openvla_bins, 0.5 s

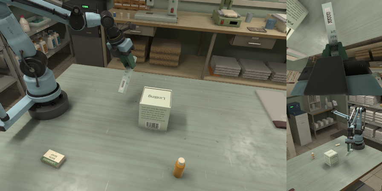R -60 -136 781, 32 61 72, -79 -24 56, 27. Camera 1386, 5 -80 -60

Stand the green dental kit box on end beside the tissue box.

123 154 77 180 173 117 56
